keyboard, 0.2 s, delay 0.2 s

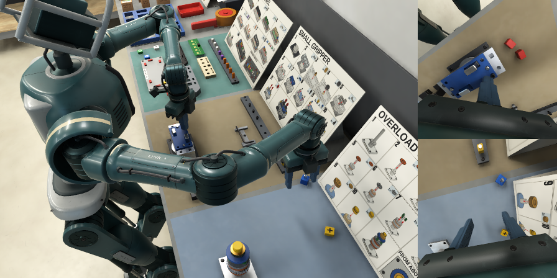R 197 830 681, 0 100 -1, 97 0 26, 63. L -143 851 958, 1 100 0, 49 -1 87, 0. Base. Camera 938, -5 69 72, 100 7 0

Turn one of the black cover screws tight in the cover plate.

-
